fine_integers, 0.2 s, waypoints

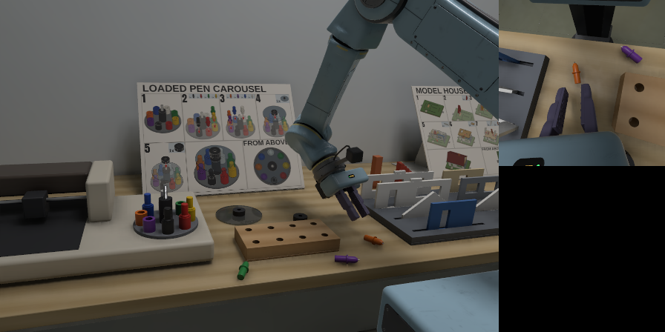R 411 123 52, -68 -28 -68, -38 93 0, 21. Camera -221 527 358, 92 -27 -29, -27 -96 4
41128,12343,5166,4489,-22779,1916,2139

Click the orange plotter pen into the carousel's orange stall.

39968,11837,3466,4494,-22783,1920,2139
